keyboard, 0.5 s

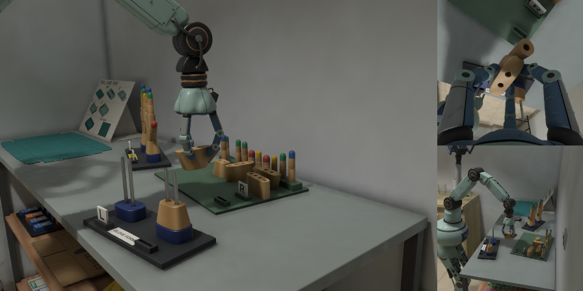R -56 216 890, 1 100 0, 55 0 -84, 37, tips 0 -29 147, 22 12 146, -22 13 147. Base. Camera 372, -1 22 97, 100 3 0

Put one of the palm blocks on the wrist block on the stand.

> a12 r16 s42 e20 x15
